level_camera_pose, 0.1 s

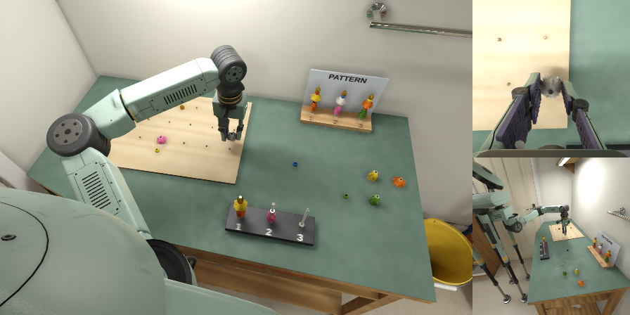R -28 663 554, 0 100 1, 98 0 -22, 29. Base. Camera 738, -2 82 57, 100 2 0
R493666389500600501598500478029 B500500500

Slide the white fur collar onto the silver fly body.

R497659379500600500598500478000
